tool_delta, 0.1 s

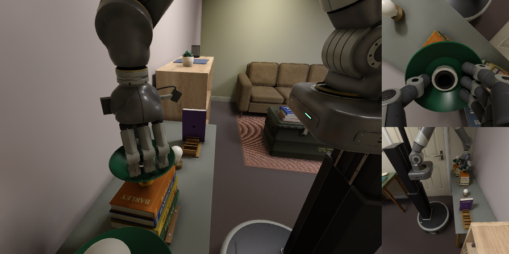R -110 264 354, 0 100 0, 45 0 -89, 60, tips 0 -42 176, 30 40 178, 0 41 178, -30 40 178. Base. Camera 510, 1 46 89, 100 -2 0

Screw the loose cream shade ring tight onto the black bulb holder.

R500500501500500450499t500500500i500500500m500500500r500501500 B500500500
